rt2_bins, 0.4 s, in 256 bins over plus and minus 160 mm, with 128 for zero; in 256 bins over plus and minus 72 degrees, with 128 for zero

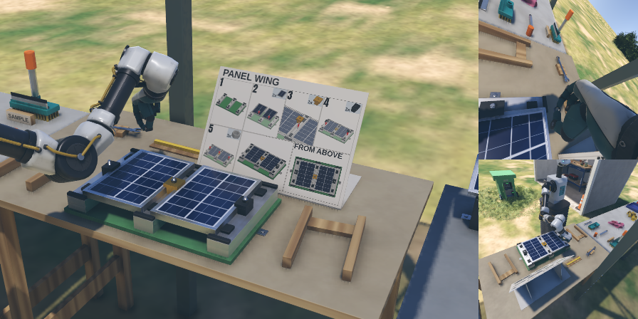R 555 -403 132, 0 0 -100, 70 71 0, 2, tips 18 34 106, 19 57 108, 6 44 66, -10 42 58, -21 41 53. Base. Camera -766 -1044 811, 85 24 -47, 28 -96 2

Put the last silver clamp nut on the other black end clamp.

0 128 128 128 128 128 128 255 128 128 128 128 128 128 128 128 128 128 128 128 128 128 128 108 201 116
